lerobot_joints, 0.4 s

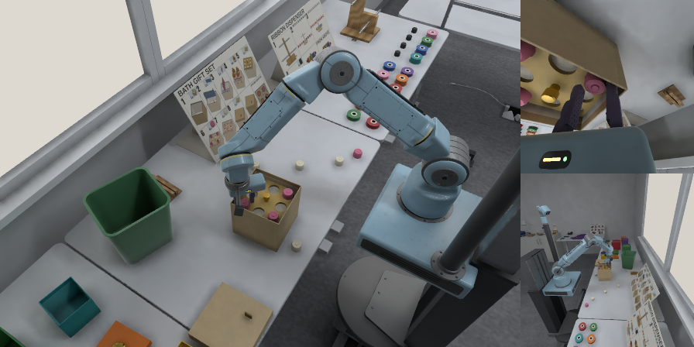R joints -15 50 34 91 -49 57 87, 520 328 152, 0 0 -100, 66 76 0, 34. Torso joints 583. Base. Camera 101 884 1093, 34 -55 -76, -85 -53 1
{"j1.pos": -14.6, "j2.pos": 49.9, "j3.pos": 33.7, "j4.pos": 91.5, "j5.pos": -49.4, "j6.pos": 57.4, "j7.pos": 87.3, "grip.pos": 48, "t1.pos": 583.4, "forward.pos": 0.0, "left.pos": 0.0, "turn_left.pos": 0.0}

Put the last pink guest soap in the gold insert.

{"j1.pos": -10.5, "j2.pos": 42.4, "j3.pos": 37.3, "j4.pos": 92.9, "j5.pos": -47.5, "j6.pos": 64.3, "j7.pos": 82.2, "grip.pos": 63, "t1.pos": 584.2, "forward.pos": 0.0, "left.pos": -0.1, "turn_left.pos": 0.0}
